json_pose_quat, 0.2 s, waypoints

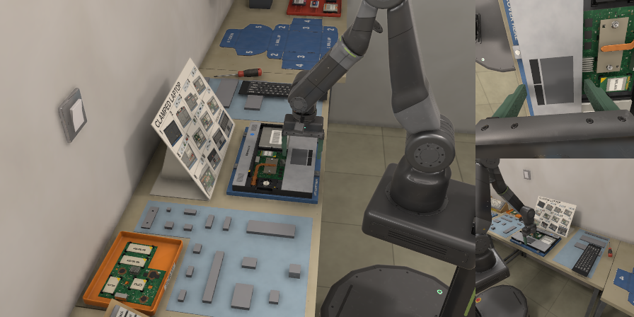R 405 4 849, 0 0 -100, 95 32 0, 92. Base. Camera -28 1139 1744, 40 -69 -60, -87 -48 -2
{"arm": {"position": [0.405, 0.004, 0.849], "rotation": [0.002, -0.583, -0.812, -0.001], "gripper": 0.092}, "base": [0.000, 0.000, 0.000]}

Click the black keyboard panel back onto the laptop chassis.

{"arm": {"position": [0.408, -0.001, 0.862], "rotation": [-0.002, -0.573, -0.820, 0.001]}}
